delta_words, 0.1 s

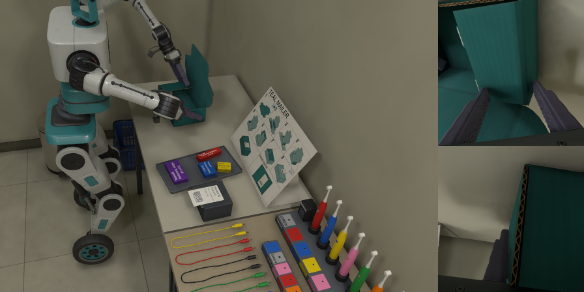R 14 1163 1549, 78 53 34, -40 0 92, 9. L -70 1110 1747, 47 86 -21, -38 41 83, 71. Base. Camera 1997, 6 65 76, 100 -9 0

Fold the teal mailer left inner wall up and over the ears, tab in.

R right 1 down 10 near 3 tipaway 1 tipright 2 close 3 L right 1 down 17 near 2 tipaway 9 ccw 1 tipleft 1 close 20 B500500500
